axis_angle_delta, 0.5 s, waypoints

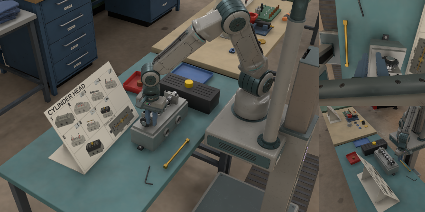R 356 347 172, 0 0 -100, 98 19 0, 16. Camera -289 1296 1144, 43 -66 -61, -84 -54 0

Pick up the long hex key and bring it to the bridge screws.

position: -6.5 13.6 -10.4; rotation: 0.05 0.01 1.00 9.6
